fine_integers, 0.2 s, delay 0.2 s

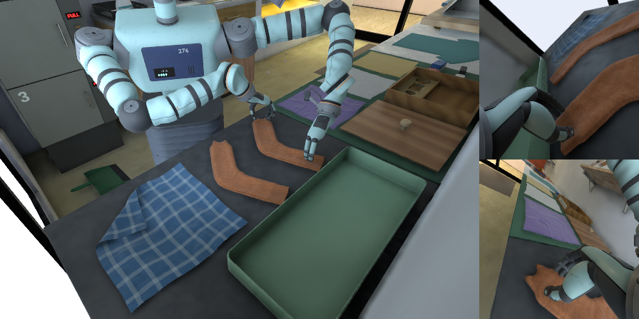R 281 269 815, -17 6 -98, 13 99 4, 29, tips 12 19 105, 18 60 105, 4 61 105. L 510 354 816, 1 -1 -100, -76 66 -2, 29, tips 12 -19 105, 18 -60 106, 4 -61 106. Base. Camera 1064 33 1310, -75 15 -65, 21 98 -1
28093,26856,81502,-1939,-29620,-768,2915,1225,1866,10463,1770,6020,10498,352,6063,10509,50999,35422,81551,-13024,28542,-266,2909,1237,-1867,10464,1769,-6013,10583,356,-6059,10552,0,0,0

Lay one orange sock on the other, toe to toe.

28073,26867,79581,-1938,-29631,-772,2935,1225,1837,10468,1767,6024,10495,353,6083,10561,50831,35404,79549,-13023,28545,-258,2939,1236,-1835,10468,1767,-6034,10586,357,-6078,10557,-8,11,-1
